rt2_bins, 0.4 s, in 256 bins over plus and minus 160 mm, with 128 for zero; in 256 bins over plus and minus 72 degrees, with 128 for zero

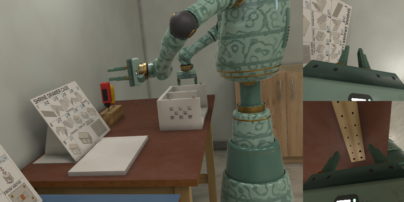R 395 -356 888, 0 -1 -100, -99 -12 1, 86. L 515 386 1112, 96 27 -1, 1 0 100, 26. Base. Camera -166 1721 1297, 35 -91 -21, -93 -34 -11

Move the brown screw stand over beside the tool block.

0 126 112 114 128 128 128 55 128 128 128 128 128 128 195 128 128 128
